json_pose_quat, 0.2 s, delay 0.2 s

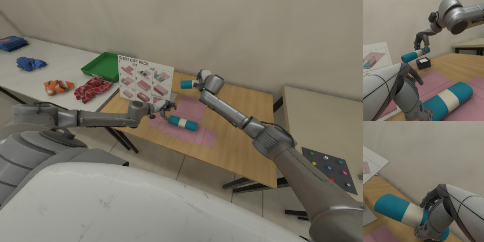R 770 154 183, 32 31 -90, 87 28 40, 49, tips 13 15 134, 25 78 136, 7 82 136, -11 84 131. L 533 247 94, 18 -47 -86, -95 15 -28, 42, tips 12 -9 132, 17 -89 131, 7 -47 81, -10 -43 71. Base. Head 21 56. Camera 123 29 705, 52 20 -83, 36 -93 0
{"right": {"position": [0.770, 0.154, 0.183], "rotation": [0.043, 0.559, 0.798, 0.221], "gripper": 0.049, "thumb": [0.013, 0.015, 0.134], "index": [0.025, 0.078, 0.136], "middle": [0.007, 0.082, 0.136], "ring": [-0.011, 0.084, 0.131]}, "left": {"position": [0.533, 0.247, 0.094], "rotation": [0.080, 0.601, -0.756, 0.249], "gripper": 0.042, "thumb": [0.012, -0.009, 0.132], "index": [0.017, -0.089, 0.131], "middle": [0.007, -0.047, 0.081], "ring": [-0.010, -0.043, 0.071]}, "base": [0.000, 0.000, 0.000], "head": [0.365, 0.980]}

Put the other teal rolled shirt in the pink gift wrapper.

{"right": {"position": [0.683, 0.152, 0.160], "rotation": [0.050, 0.597, 0.768, 0.227], "gripper": 0.035, "thumb": [0.007, 0.037, 0.130], "index": [0.024, 0.068, 0.134], "middle": [0.006, 0.075, 0.133], "ring": [-0.011, 0.082, 0.131]}, "left": {"position": [0.535, 0.292, 0.091], "rotation": [0.056, 0.488, -0.848, 0.197], "gripper": 0.024, "thumb": [0.015, -0.024, 0.122], "index": [0.017, -0.079, 0.123], "middle": [0.007, -0.047, 0.080], "ring": [-0.011, -0.044, 0.071]}}
